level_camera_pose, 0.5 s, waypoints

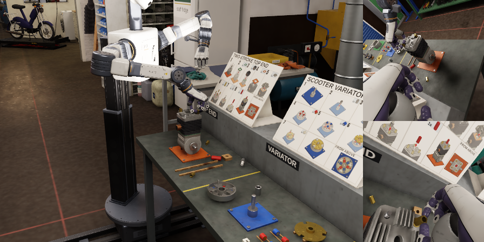R 77 573 1562, 0 100 0, 99 0 15, 2, tips 14 34 106, 18 57 108, 7 45 62, -10 42 56, -22 42 51. L 93 465 1953, 0 100 1, 23 -1 97, 15, tips 17 -26 106, 17 -68 107, 7 -43 74, -10 -40 66, -22 -40 59. Base. Camera 787, 0 36 93, 100 1 0
R519643641500600500599500515002t500500500i500500500m500500500r500500500l500500500 L523616738500600501523499597015t500500500i500500500m500500500r500500500l500500500 B500500500

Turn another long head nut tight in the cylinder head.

R519643642500600500599500511007t500496500i499504500m500499501r500500501 L523616739500600501523500597015
